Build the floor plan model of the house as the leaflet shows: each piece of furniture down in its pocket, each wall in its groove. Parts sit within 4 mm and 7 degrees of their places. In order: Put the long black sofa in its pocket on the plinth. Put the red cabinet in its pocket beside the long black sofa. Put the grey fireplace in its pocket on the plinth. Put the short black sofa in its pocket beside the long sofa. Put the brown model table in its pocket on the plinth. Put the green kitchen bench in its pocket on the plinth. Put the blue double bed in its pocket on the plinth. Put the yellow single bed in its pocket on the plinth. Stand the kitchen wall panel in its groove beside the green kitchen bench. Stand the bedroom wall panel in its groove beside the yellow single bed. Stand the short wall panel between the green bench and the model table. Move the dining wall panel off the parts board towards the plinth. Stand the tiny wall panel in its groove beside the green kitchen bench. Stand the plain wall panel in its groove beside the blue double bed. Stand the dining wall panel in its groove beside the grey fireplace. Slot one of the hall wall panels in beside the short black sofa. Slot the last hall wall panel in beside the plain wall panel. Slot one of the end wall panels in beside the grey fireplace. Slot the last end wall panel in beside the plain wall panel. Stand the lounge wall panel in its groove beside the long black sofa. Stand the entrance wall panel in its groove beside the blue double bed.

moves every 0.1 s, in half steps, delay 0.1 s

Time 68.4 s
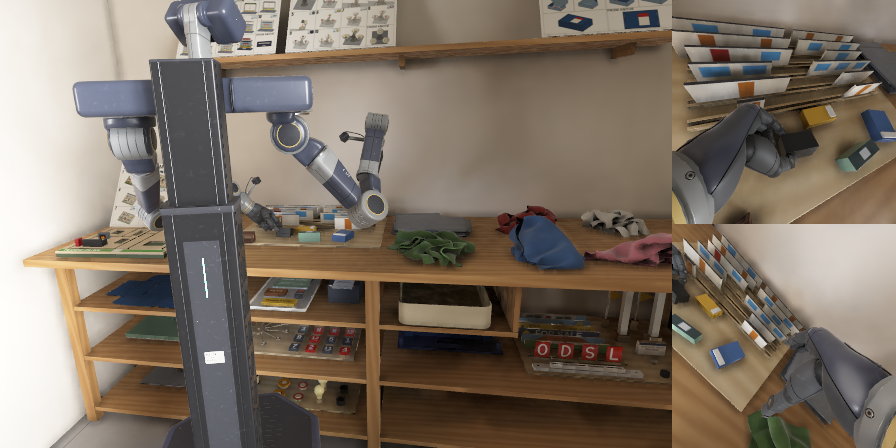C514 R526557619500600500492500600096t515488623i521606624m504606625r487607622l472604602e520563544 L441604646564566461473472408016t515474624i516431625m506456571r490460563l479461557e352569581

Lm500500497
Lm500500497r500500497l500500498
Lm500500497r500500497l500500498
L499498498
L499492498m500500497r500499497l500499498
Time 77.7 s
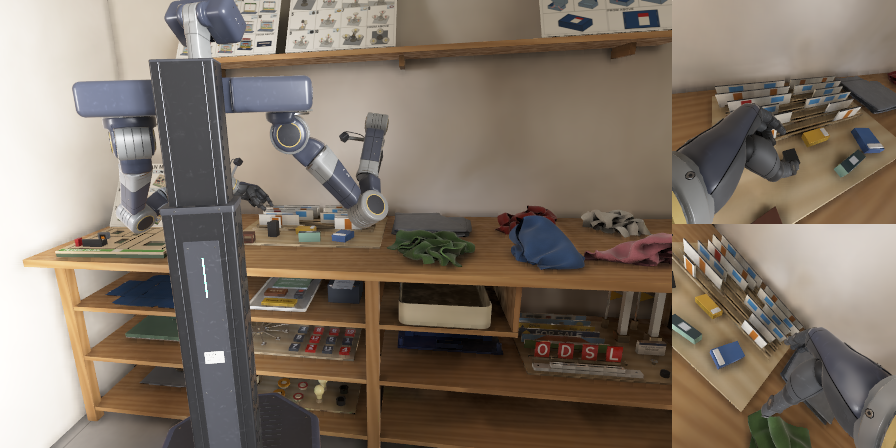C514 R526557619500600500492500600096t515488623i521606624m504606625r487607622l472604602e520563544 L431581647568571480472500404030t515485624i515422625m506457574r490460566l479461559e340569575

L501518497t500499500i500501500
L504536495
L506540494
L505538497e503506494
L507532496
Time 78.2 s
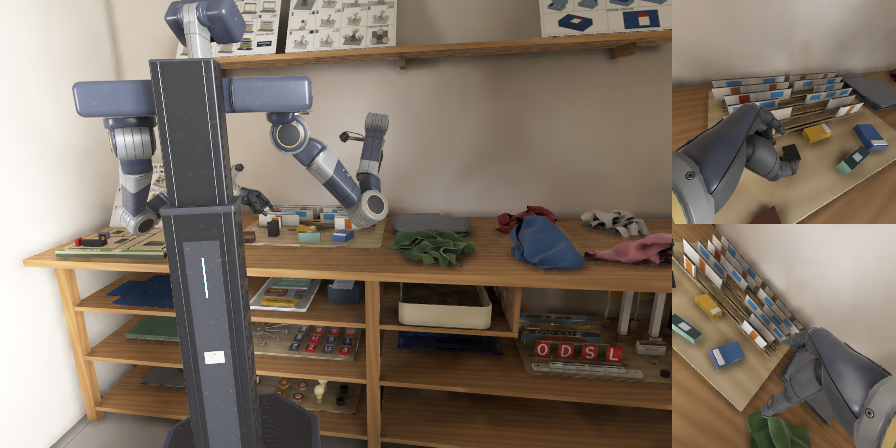C514 R526557619500600500492500600096t515488623i521606624m504606625r487607622l472604602e520563544 L432587647568571480472500404029t515484624i515423625m506457574r490460566l479461559e341571573

L509526495
L512524493498500501500
L511522494
L511520494
L511516494
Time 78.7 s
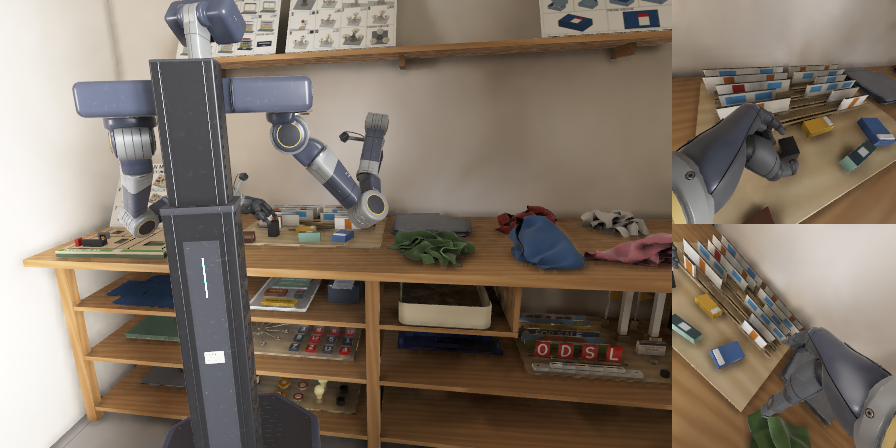C514 R526557619500600500492500600096t515488623i521606624m504606625r487607622l472604602e520563544 L435595646567571480472499404029t515484624i515423625m506457574r490460566l479461559e343572572

L504508495
hold
hold
Lt500496500i500504500
Lt500495500i500505500
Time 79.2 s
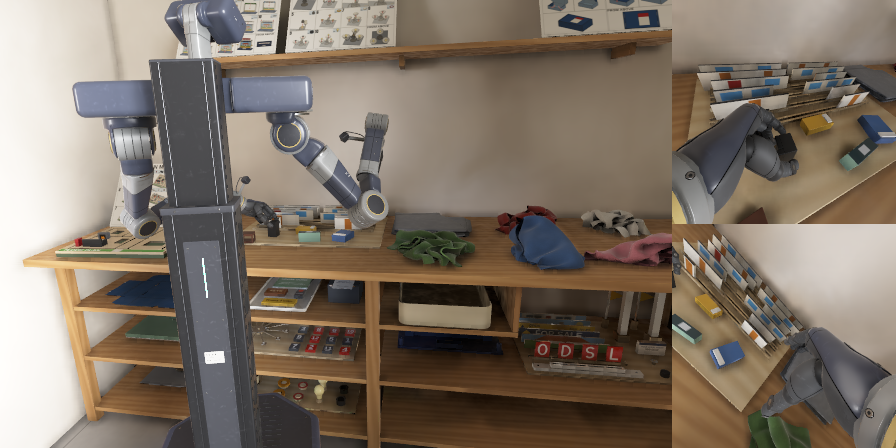C514 R526557619500600500492500600096t515488623i521606624m504606625r487607622l472604602e520563544 L437598646567571480472499404029t515484624i515423625m506457574r490460566l479461559e344572572

Lt500495500i500505500
Lt500496500i500505500
Lt500496500i500505500
Lt500496500i500505500
Lt500495500i500502500
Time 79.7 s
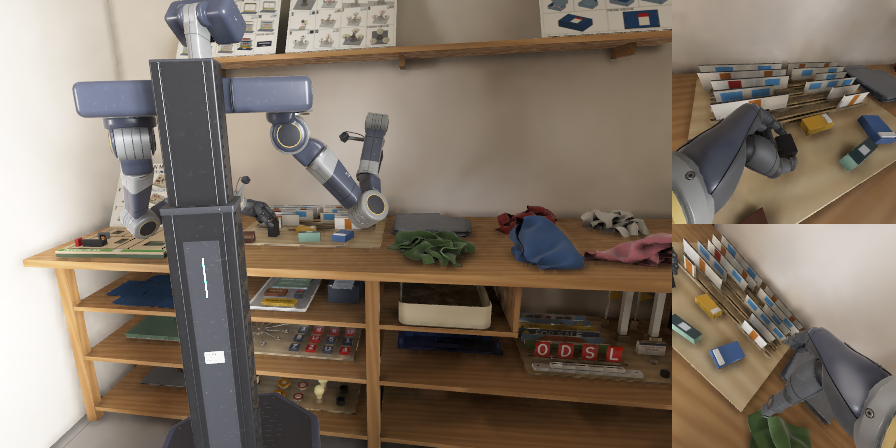C514 R526557619500600500492500600096t515488623i521606624m504606625r487607622l472604602e520563544 L437597646567571480472499404018t515477625i515430626m506457574r490460566l479461559e344572572

Lt500497499i500504499
Lt501491498i501511498m500500498r500499498l500500498
Lt501485496i502517495m500500497r500500497
Lt501483496i502517495m500500497l501500497
Lt501482495i502518495m500500497r500500497
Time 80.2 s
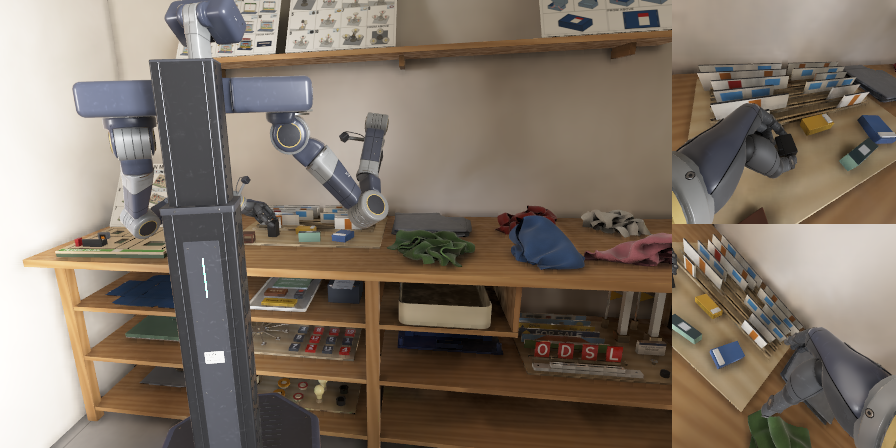C514 R526557619500600500492500600096t515488623i521606624m504606625r487607622l472604602e520563544 L437598646567571480472499404016t515476624i515432625m506457571r490460563l479461557e344572572

Lm500500497r500500497l501499498
Lt502482495m500500497l500500498
Lm500500497r500500497l500500498
L499498498
L499490498502498499500i503518495m500500497r500499497l500499498
L500484500
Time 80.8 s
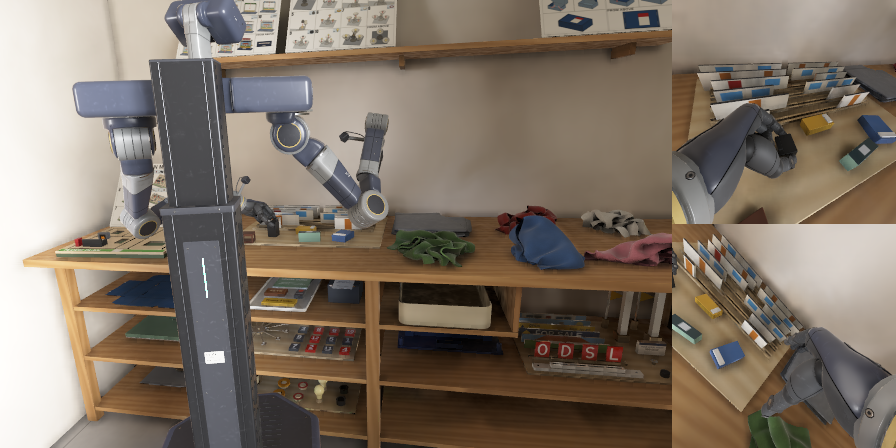C514 R526557619500600500492500600096t515488623i521606624m504606625r487607622l472604602e520563544 L437597646568571480472499404016t515475624i515432625m506457567r490460559l479460554e344573572

L504488498504500512500
L507492496508502523500t501483496m500499498r500499498l500499498
L509492495508500528500
L507494496508500528500
L508496494508500528500m500499499r499498499
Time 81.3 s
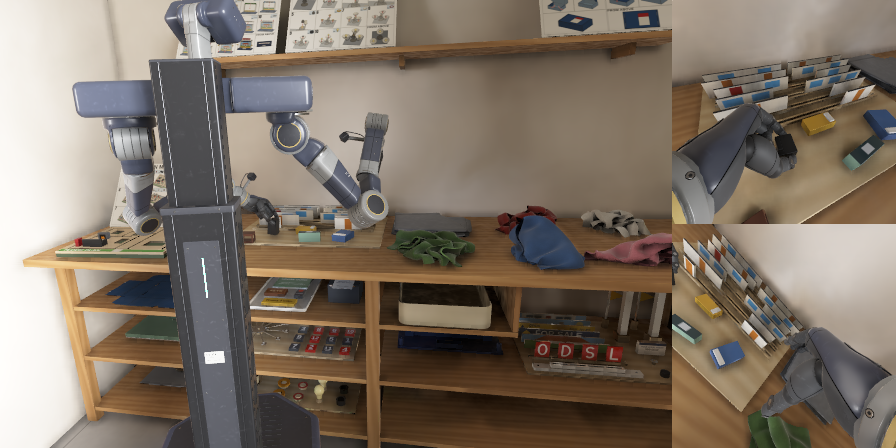C514 R526557619500600500492500600096t515488623i521606624m504606625r487607622l472604602e520563544 L438595646557581484472500404016t515475624i515432625m506456564r490459557l478459551e345570576

L506496494508500528500e512478535
L507498496508500528500e512476536
L507498496508500528500
L509500495508500528500
L509500495510500527500
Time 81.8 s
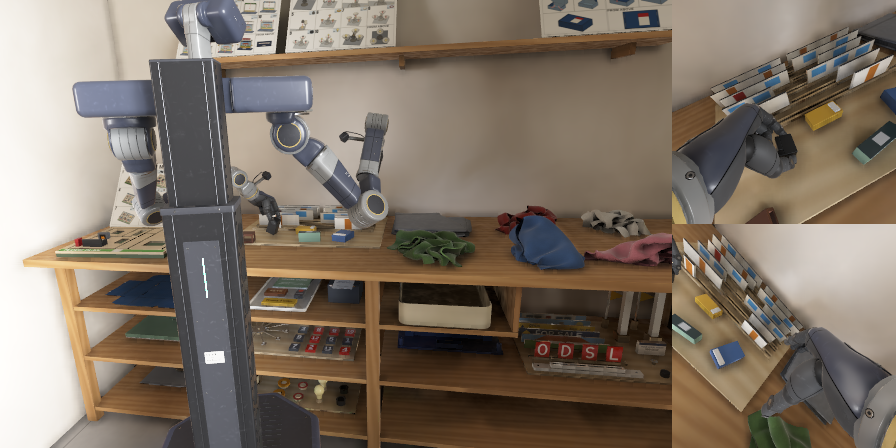C514 R526557619500600500492500600096t515488623i521606624m504606625r487607622l472604602e520563544 L440595645531595491472500404017t515475624i515432625m506455563r490457556l478459551e350564587

L506502494510500527500
L504502495508500528500
L507504496508500528500
L507504496508500528500
L507506496509500529500
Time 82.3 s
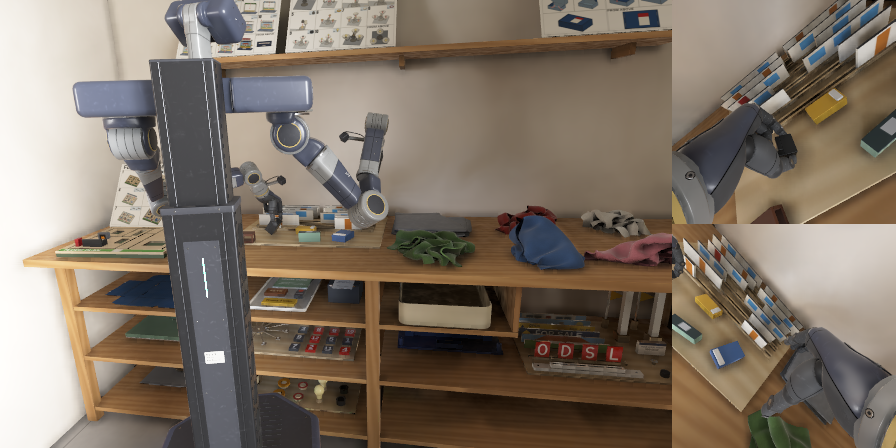C514 R526557619500600500492500600096t515488623i521606624m504606625r487607622l472604602e520563544 L441597645505600499472500404017t515475624i515432625m506455563r490457556l478459551e358558594

L507506496509500529500e540474524
L506508494508500528500e538474521
L505506497508500528500
L505508497508500528500
L504510495508500528500
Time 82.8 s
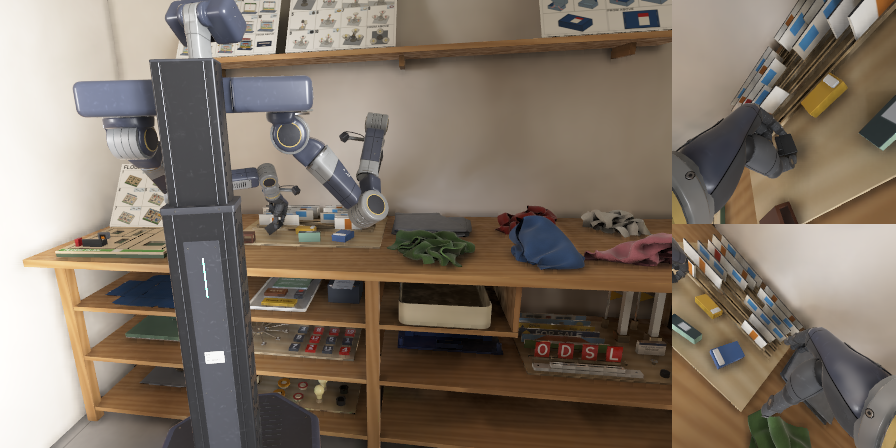C514 R526557619500600500492500600096t515488623i521606624m504606625r487607622l472604602e520563544 L442599645480598506472500404017t515475624i515432625m506455563r490457556l478459551e367553598

L504510495510500527500
L503512496508500528500
L503512496508500528500
L504512498508500528500
L503512496508500528500
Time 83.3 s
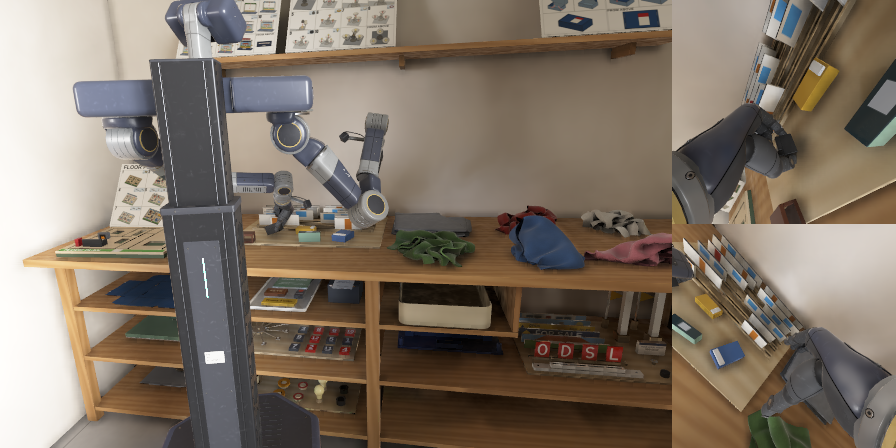C514 R526557619500600500492500600096t515488623i521606624m504606625r487607622l472604602e520563544 L442602644453587514472500404017t515475624i515432625m506455563r490457556l478459551e383549598

L503512496510500527500
L503514496510500527500
L501514497507500526500
L499510498504500516500
L499508498
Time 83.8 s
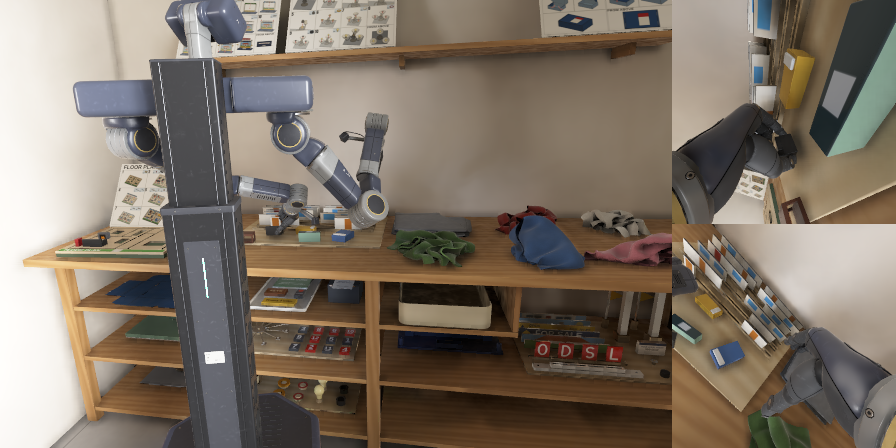C514 R526557619500600500492500600096t515488623i521606624m504606625r487607622l472604602e520563544 L442606644434572519473500404017t515475624i515432625m506455563r490457556l478459551e394547594

L497508499
L498506496t501487497i502513497
L498502496t500496499i500505499
Lt500501500i500499500
Lt500502500i500498500
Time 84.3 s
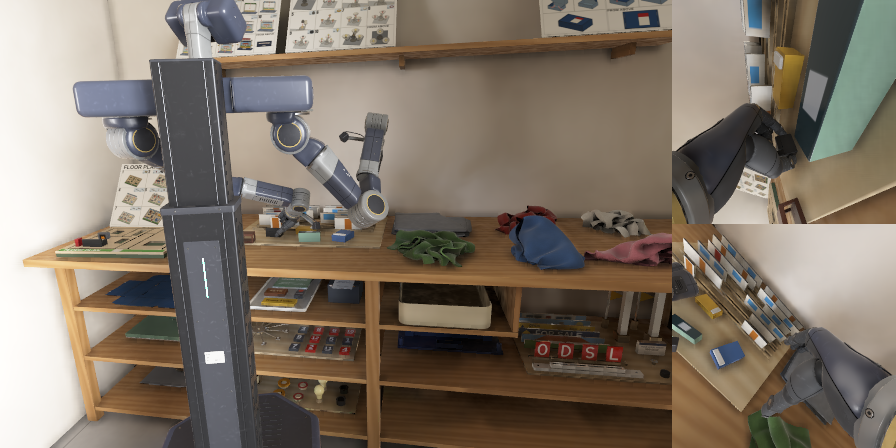C514 R526557619500600500492500600096t515488623i521606624m504606625r487607622l472604602e520563544 L442607644432571519473500404018t514476624i515431625m506455563r490457556l478459551e396548593

Lt500503500i500497500
Lt500504500i500496500
Lt500506500i500494500m500501505r500502504l500500503
Lt500504500m500501506r500501503l500501503
Lt501502500m500500506r500502507l501502506
Lm500500506r500500504l501501504
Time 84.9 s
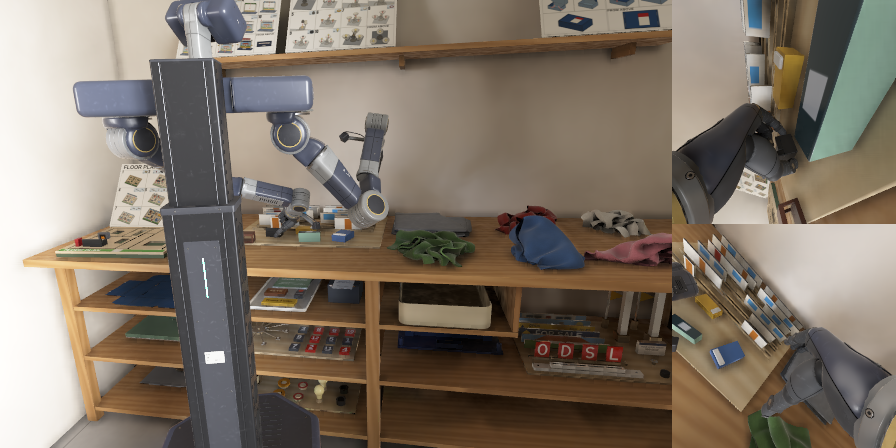C514 R526557619500600500492500600096t515488623i521606624m504606625r487607622l472604602e520563544 L442608644432571519473500404027t514483624i515424626m506456567r490458559l478459553e396548593

Lm500500505r500500504l500500503
Lm500501504r500500502l500500502
Lr500500502
Lm500500501
Lr500500501l501500501
L501496497r500501501
L507486496
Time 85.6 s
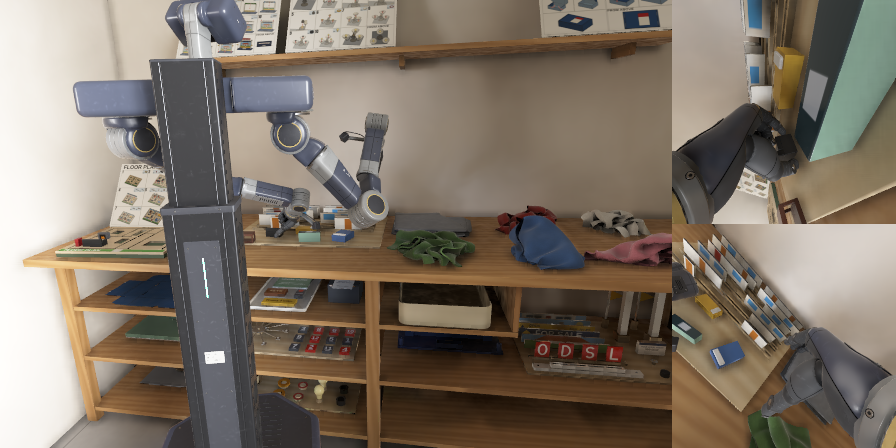C514 R526557619500600500492500600096t515488623i521606624m504606625r487607622l472604602e520563544 L442607644432571519473500404028t515483624i515423626m506456574r490459565l479460559e396548593

L512474493r500501501l500501501
L516458492
L519442492e513472511
L520436491e515468510
L519440492e513472507
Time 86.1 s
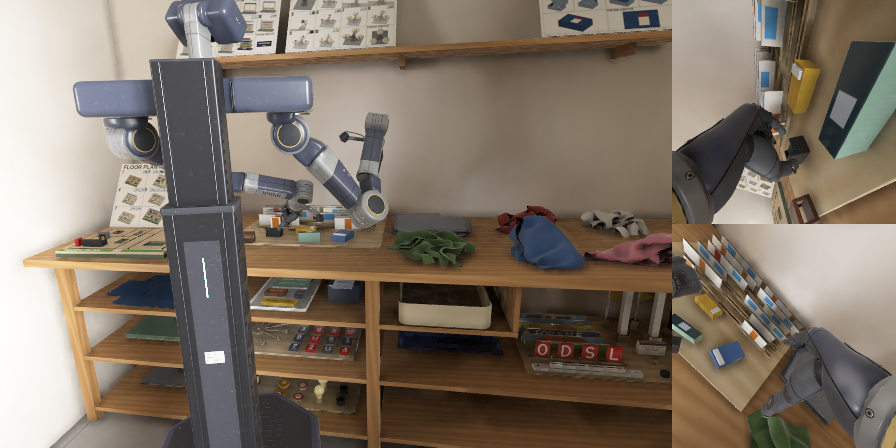C514 R526557619500600500492500600096t515488623i521606624m504606625r487607622l472604602e520563544 L446599643432571520472500404028t515483624i515423626m506456574r490460566l478461560e398544595

L511464494
L501488497
hold
hold
hold
L498498496
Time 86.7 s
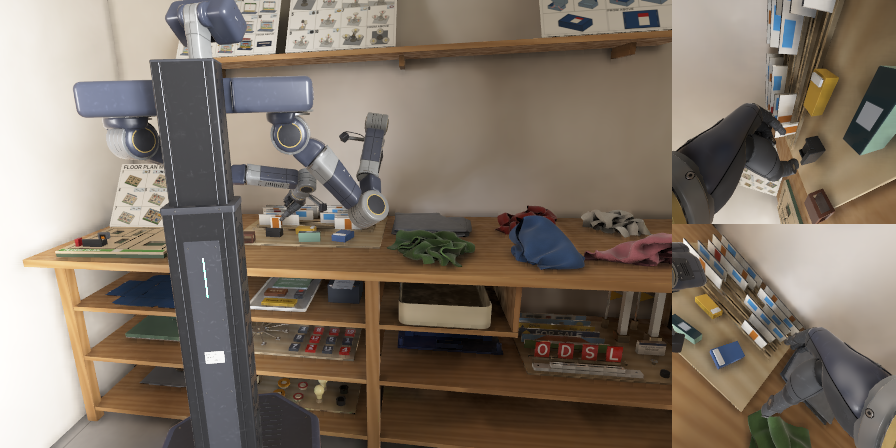C514 R526557619500600500492500600096t515488623i521606624m504606625r487607622l472604602e520563544 L449591642432571519473500404028t515483624i515423626m506456574r490460566l478461560e400540596

Lt500501500i500499500m500500501
Lt500507501i502492501m499499512
Lt500517501i504481501m498491532
Lt500522500i506479500m499462546
Lt500521498i506483498m501441537
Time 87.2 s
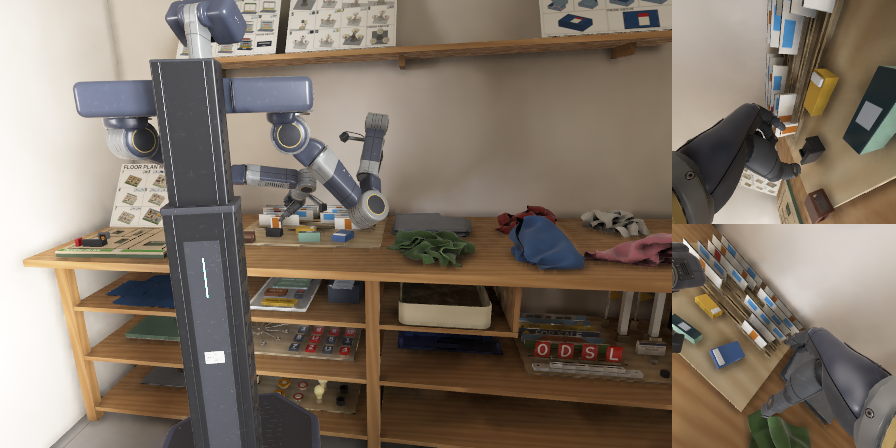C514 R526557619500600500492500600096t515488623i521606624m504606625r487607622l472604602e520563544 L449591642432571519473500404047t515494626i517409627m505453597r490460566l478461560e400540596

Lt500514497i505489497m502455519
Li503493498m502474502
Lt500503499m500489499
hold
Lm500496500
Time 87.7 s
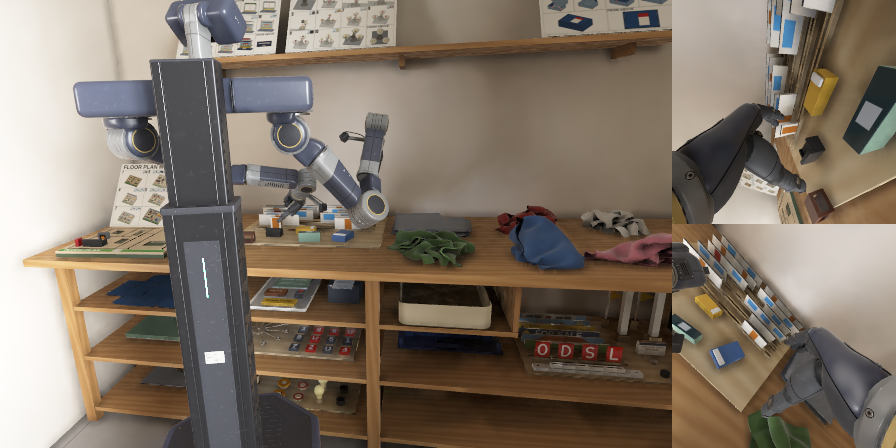C514 R526557619500600500492500600096t515488623i521606624m504606625r487607622l472604602e520563544 L449591642432571519473500404096t515512623i523394624m506396625r490460566l478461560e400540596

L497496499501500497500t500487502i500512502m500509501
L497490499498500492500t500482502i500517502m500513501
L493482499495500487500t500484501i500515501m500512500
L488474499495500478500t500488500i500510500m500511500
L484472499493500470500t500488500i500510500m500511500
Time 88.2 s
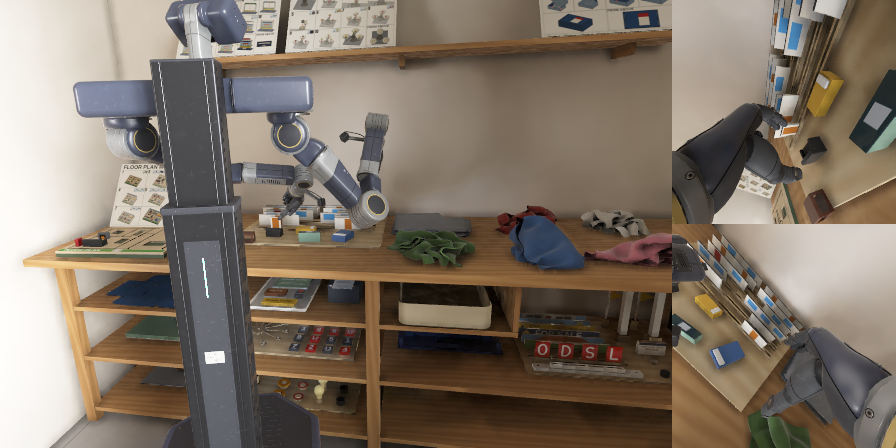C514 R526557619500600500492500600096t515488623i521606624m504606625r487607622l472604602e520563544 L449588642438576518472500404071t515495625i523411626m506407625r490460566l478461560e396540597

L477476499489500467500t500486500i500511500m500512500
L469480501488500465500t500488500i500510500m500512500
L462486502490500464500t500490500i500512500m500512500
L458492502490500464500t500491500i500512500m500512500
L457500500490500464500t500500499i500502499m500502499e417532489
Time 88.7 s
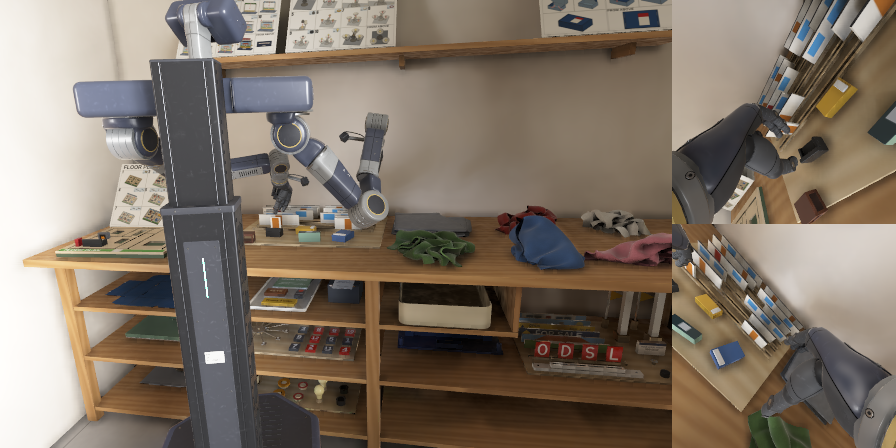C514 R526557619500600500492500600096t515488623i521606624m504606625r487607622l472604602e520563544 L442583643467594510472500404036t515478625i524427626m506426626r490460566l478461560e376545602

L462506500491500466500t501493499i500504499m500504499r500500499l501499499e423532482
L469512501490500469500t500497500i500503500m500505500r501500500l501500500
L479512500489500472500t500495499i500505499m500504499r500500499l500500499
L488510499493500479500t501491498i499507499m500506499r500500497l500500498
L495506498498500488500t500501500i500501500m500501500r500500501l500499500
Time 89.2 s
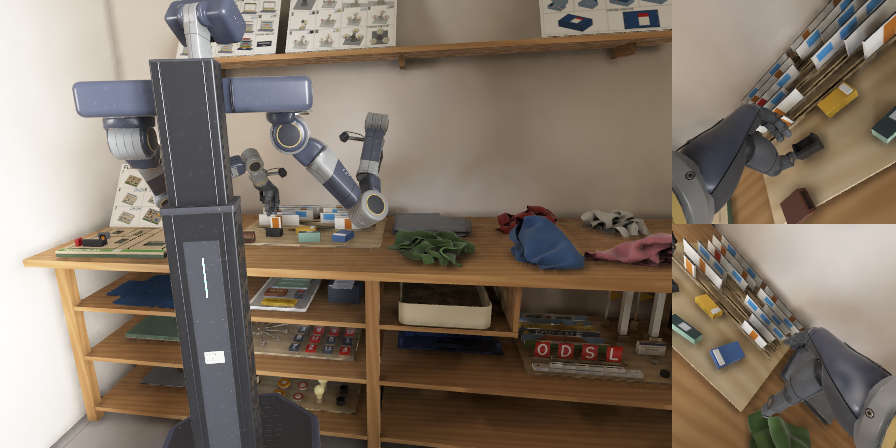C514 R526557619500600500492500600096t515488623i521606624m504606625r487607622l472604602e520563544 L435586643498600501472500404020t515470623i523436624m506434624r490460565l479461559e356556595

Lt500496500i500501500m500502500r500499500l501500500
L497500499499500498500t499505502i501497501m500499501r500500502l500500501
hold
Ll500500501
hold
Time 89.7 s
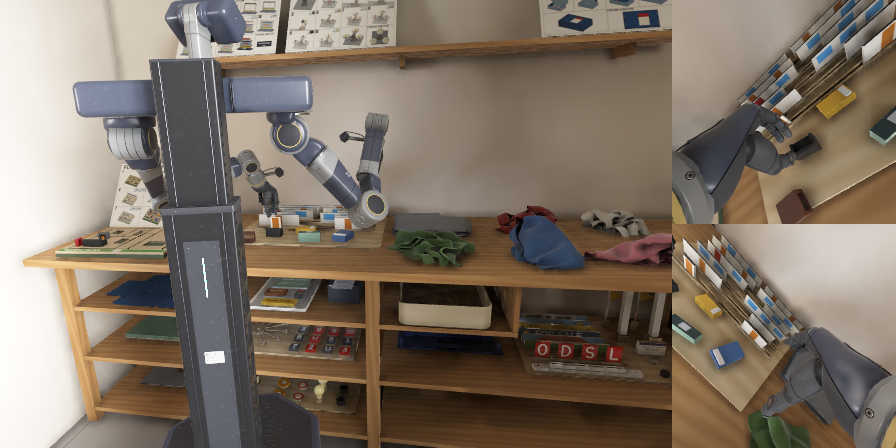C514 R526557619500600500492500600096t515488623i521606624m504606625r487607622l472604602e520563544 L435587643500600500472500404023t515472625i524434625m506434625r490460566l479461559e355557594

hold
L501514497500504500500
L503534496501506502500
L501546497503504501500
L501546497
L499538498
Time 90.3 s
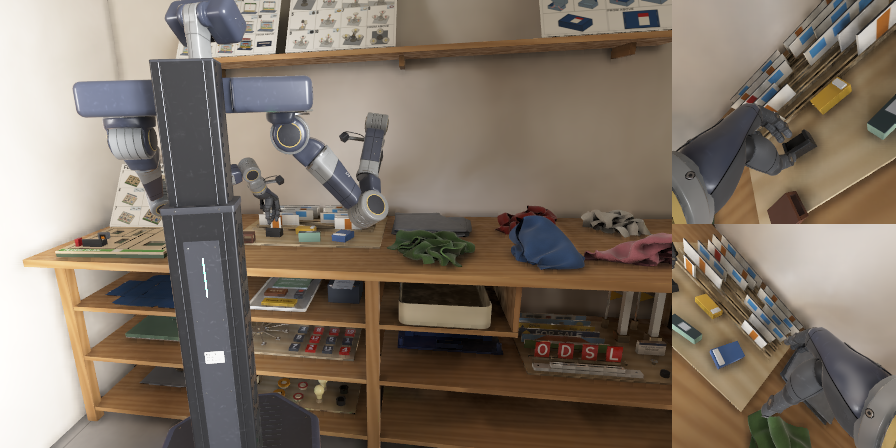C514 R526557619500600500492500600096t515488623i521606624m504606625r487607622l472604602e520563544 L436596643500600501469501405023t515472625i524434625m506434625r490460566l479461560e354561591

L498528496e497504495
L498522496
L497518499
L499510498
L499502498
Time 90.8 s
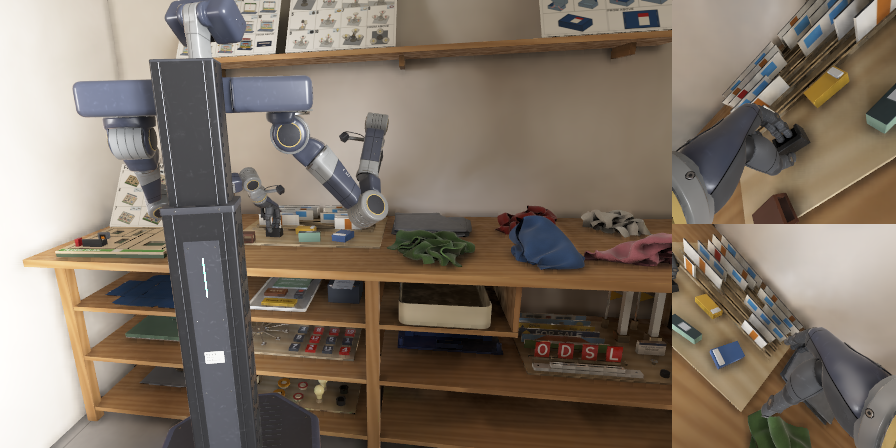C514 R526557619500600500492500600096t515488623i521606624m504606625r487607622l472604602e520563544 L436602643500600501469501405023t515472625i524434625m506434625r490460566l479461560e354562590

hold
Lt500493500i500505500m500505500
hold
Lt500493500i500505500m500505500
Lt500494500i500506500m500505500
Lt500494500i500506500m500505500
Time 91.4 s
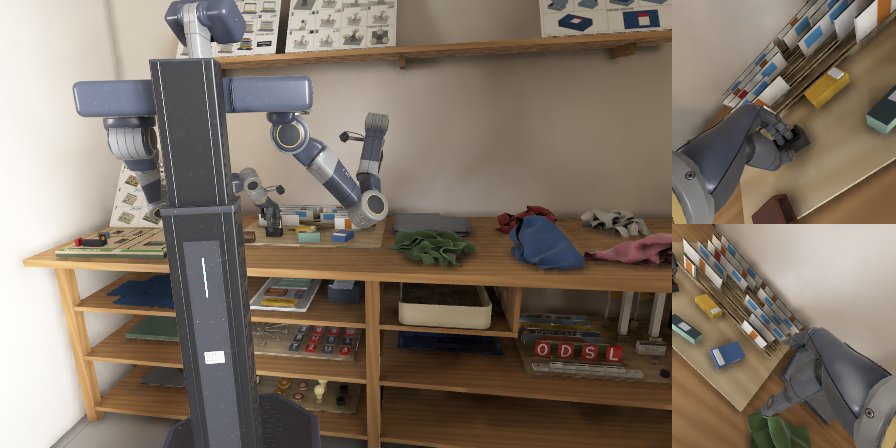C514 R526557619500600500492500600096t515488623i521606624m504606625r487607622l472604602e520563544 L436602643500600501469501405012t515466625i524438626m506440625r490460566l479461560e354562589

Lt500499500i500507500m500505500
Lt500500499i499507499m500505500
Lt500498498i499505499m500501499
Lt501486496i499504498m500503498r500500499l500500499
Lt502477493i498506497m500505497r500500497l500500497
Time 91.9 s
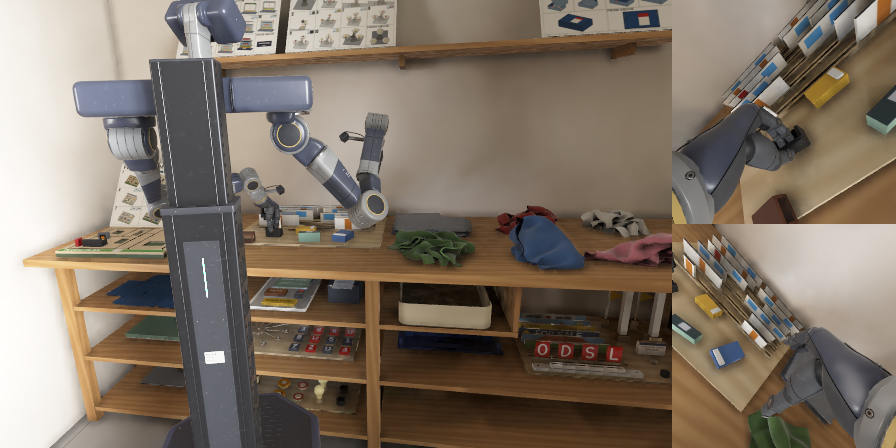C514 R526557619500600500492500600096t515488623i521606624m504606625r487607622l472604602e520563544 L436602643500600501469501405006t514465625i524445626m506444625r490460566l479461560e354562589

Lt503471490i498510496m499509496l501500497
Lt503474490m499510495r500500497
Lr500500497l501499498
Li497512495l500500498
Lr500500497l500500498
Lr500500497l500500498
hold
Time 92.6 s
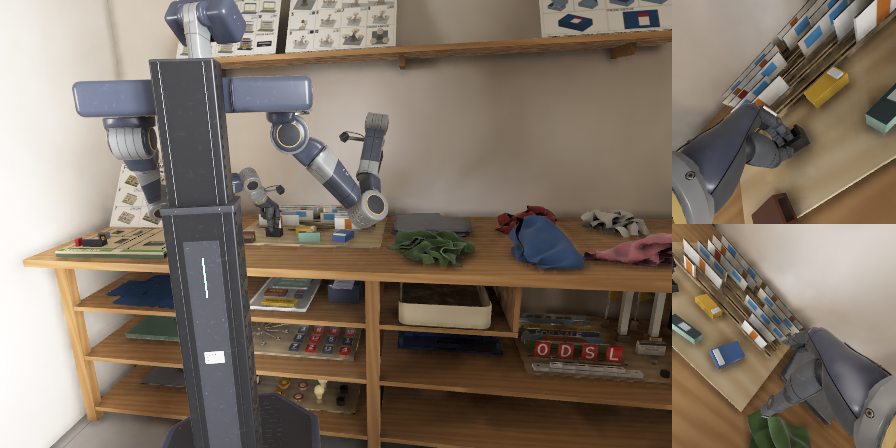C514 R526557619500600500492500600096t515488623i521606624m504606625r487607622l472604602e520563544 L436602643500600501469501405003t514462625i524444626m506444625r490460561l479461555e354562589

L497496499r500499497l500499498
L497482499
L500458500
L499430498r499499499l500499499
L494414497500496500500e502470529
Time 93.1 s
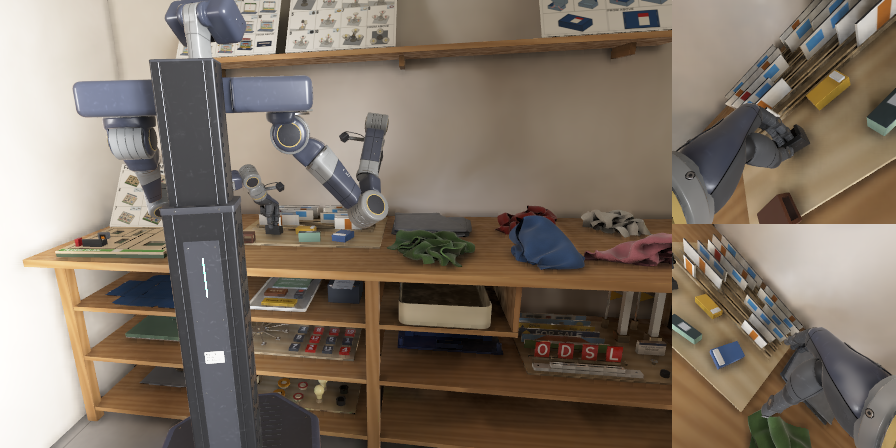C514 R526557619500600500492500600096t515488623i521606624m504606625r487607622l472604602e520563544 L436596643500600501469501405003t514462625i524444626m506444625r490459557l479459552e354559592

L479420495499484498500e500474525
L454436495501474497500r500498499l500499499e489488508
L424460493504472498500e466506486
L401480489502472499500e450518470
L394494488502468499500e448524462
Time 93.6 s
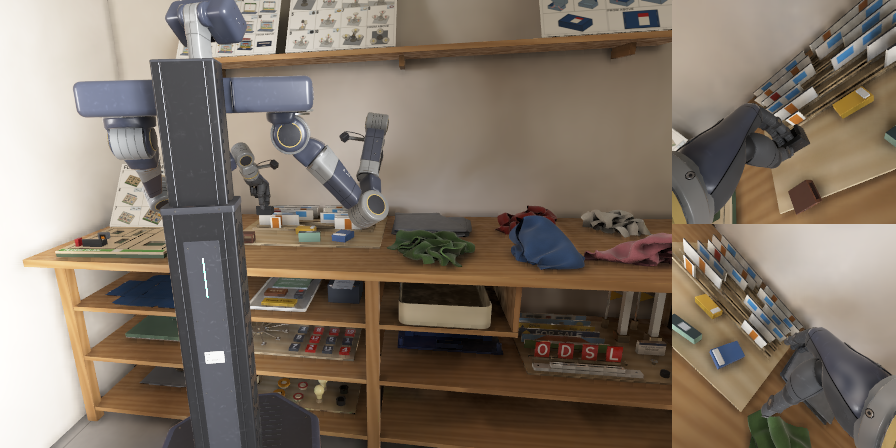C514 R526557619500600500492500600096t515488623i521606624m504606625r487607622l472604602e520563544 L423579642501600503488503401003t514462625i524444626m506444625r490457556l478458551e347558591

L395498490504466498500e452526457
L397500489502466499500e458526454
L397502489503464501500e463522452
L397502489504462500500e465520451
L397500489504464500500
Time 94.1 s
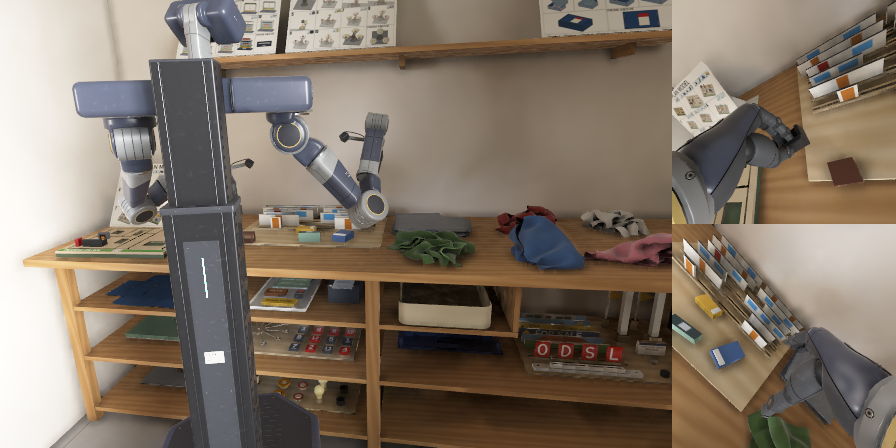C514 R526557619500600500492500600096t515488623i521606624m504606625r487607622l472604602e520563544 L397578640502600506518505402003t514462625i524444626m506444625r490457556l478458551e337564581

L397500489503464501500
L397500489503464501500
L397500489504464500500e477512453
L399500488503462501500e479508457
L400500490504464503500e486508460
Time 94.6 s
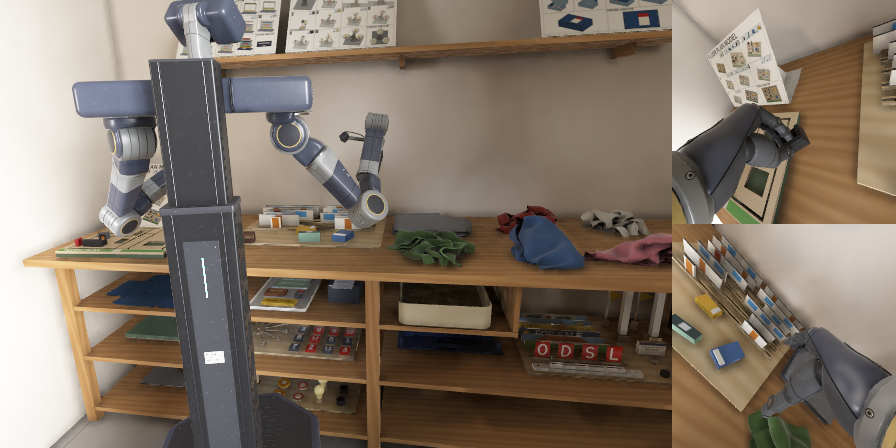C514 R526557619500600500492500600096t515488623i521606624m504606625r487607622l472604602e520563544 L369578638500600510551508414003t514462625i524444626m506444625r490457556l478458551e330569566

L398498491504464503500e488508464
L399498488504464503500e488506468
L400500490504464503500e489502472
L400500490504464503500e490500476
L400498490505464502500e490500481
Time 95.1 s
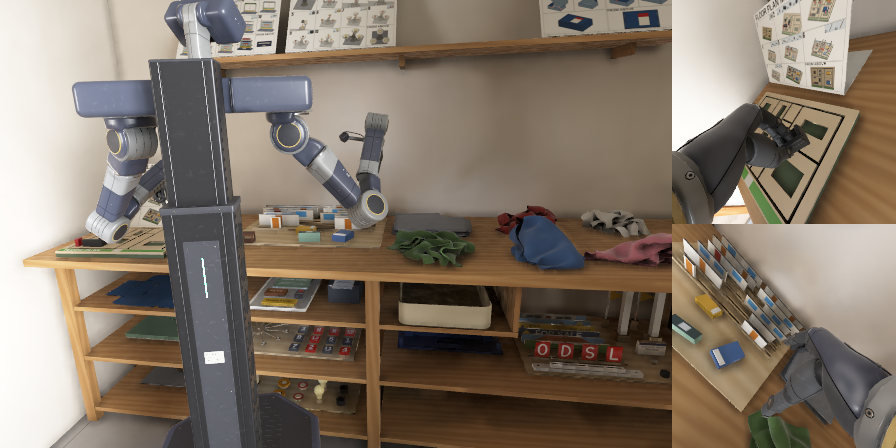C514 R526557619500600500492500600096t515488623i521606624m504606625r487607622l472604602e520563544 L341578636495599512577512437003t514462625i524444626m506444625r490457556l478458551e326571556

L400498490504464503500e488498486
L400498490504464503500e486494491
L397500489504468503500e485492490
L401506489502472504500e487494489
L414516491502472504500e492496493
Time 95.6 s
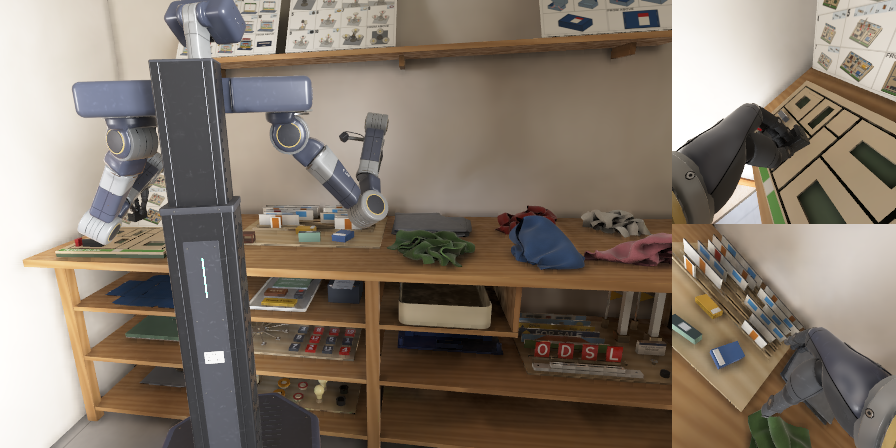C514 R526557619500600500492500600096t515488623i521606624m504606625r487607622l472604602e520563544 L312578633489599513593515467003t514462625i524444626m506444625r490457556l478458551e323570552

L435520493504474503500e496498497
L466518495504480503500
L487514498501488502500
hold
L501500497501498502500
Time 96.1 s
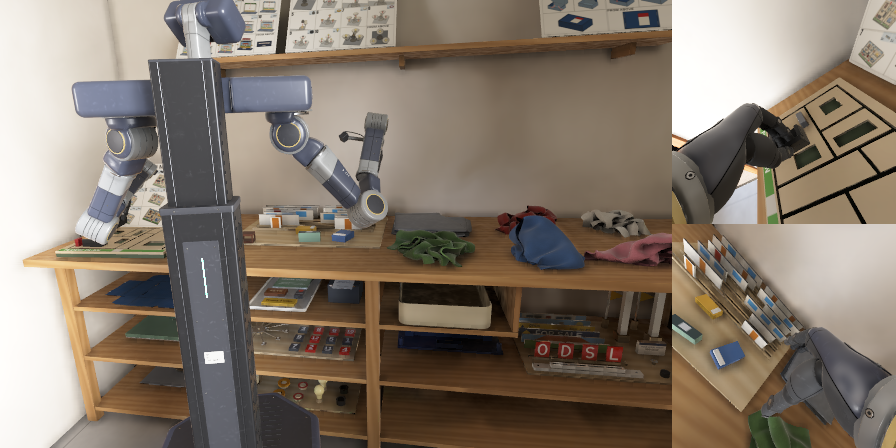C514 R526557619500600500492500600096t515488623i521606624m504606625r487607622l472604602e520563544 L297583632485598512598517487003t514462625i524444626m506444625r490457556l478458551e322570551

L501500497
hold
hold
L501512502496496500500
L502526504492492502500
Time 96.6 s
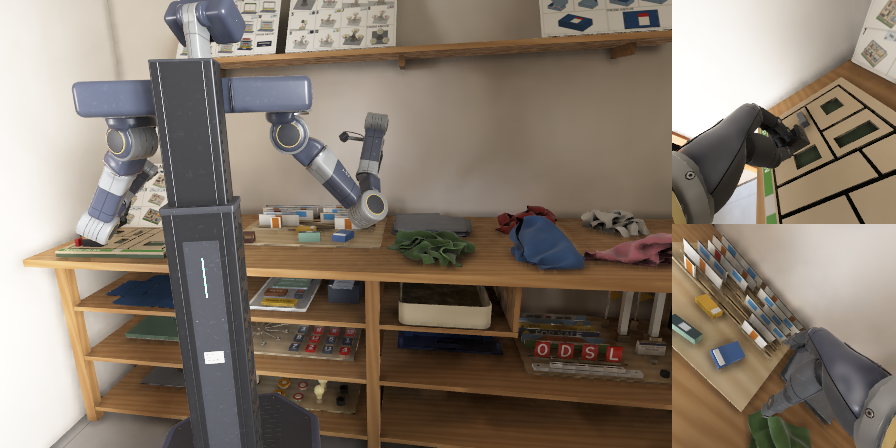C514 R526557619500600500492500600096t515488623i521606624m504606625r487607622l472604602e520563544 L297584632484598511598518488003t514462625i524444626m506444625r490457556l478458551e323570552

L501540502494494501500
L502548499
L501544497
L499536498
L499524498e502502495
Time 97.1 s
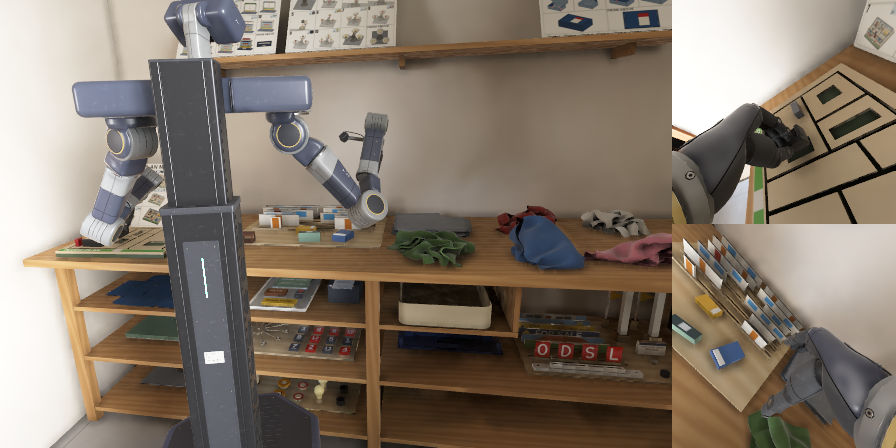C514 R526557619500600500492500600096t515488623i521606624m504606625r487607622l472604602e520563544 L298594633483598507598518491003t514462625i524444626m506444625r490457556l478458551e326572551

L499512498
L499506498
L502502495
L506500490
L507500487499500498500
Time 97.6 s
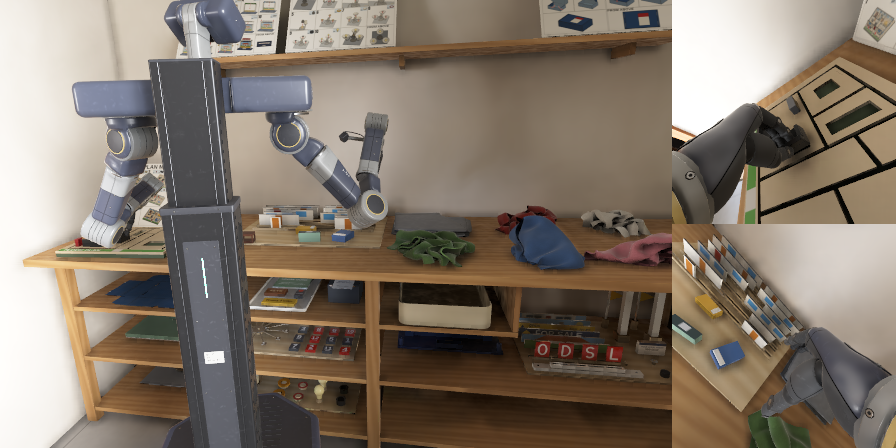C514 R526557619500600500492500600096t515488623i521606624m504606625r487607622l472604602e520563544 L298598632483598507598518491003t514462625i524444626m506444625r490457556l478458551e326573550

L499502494493500490500t504476491i498511496m500511494
L492504502484500483500
L489508506483502480500
L490508507485502481500
L494506506492500489500
